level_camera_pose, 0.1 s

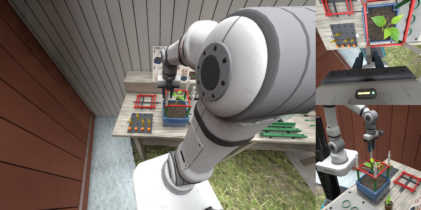R 54 413 444, 0 100 -1, 100 0 -1, 31. Base. Head -18 48. Camera 735, 0 74 67, 100 0 0
R514603361500600499600500499031 B500500500 E500500

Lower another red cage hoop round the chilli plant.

R513594361 E501500
